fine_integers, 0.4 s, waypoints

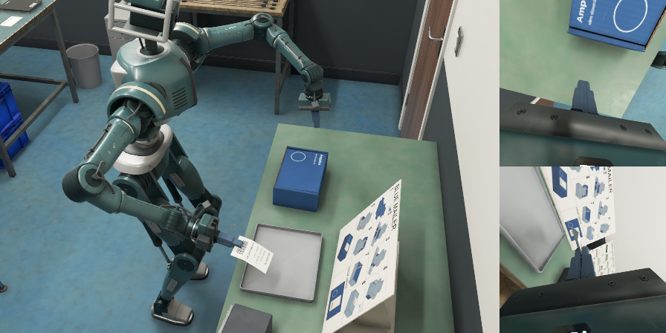R 413 -444 947, 98 -11 -17, 16 -3 99, 0. L 563 197 947, 16 -2 -99, -99 4 -16, 0. Base. Camera 667 -1404 2080, -17 74 -65, 98 22 -1
41273,-44445,94741,13970,12348,10640,23,56291,19740,94652,-20975,21926,-1814,0,0,0,0

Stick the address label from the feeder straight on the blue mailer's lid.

43673,-29822,94556,13929,12615,10763,26,56291,19734,94646,-20976,21929,-1819,0,-4,4,-2
